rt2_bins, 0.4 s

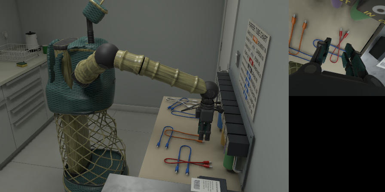R 804 -573 997, -1 -1 -100, 5 -100 1, 44. Base. Camera 689 -1680 1688, -14 90 -41, 99 16 0

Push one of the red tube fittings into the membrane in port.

0 135 119 67 129 130 131 155 128 128 128
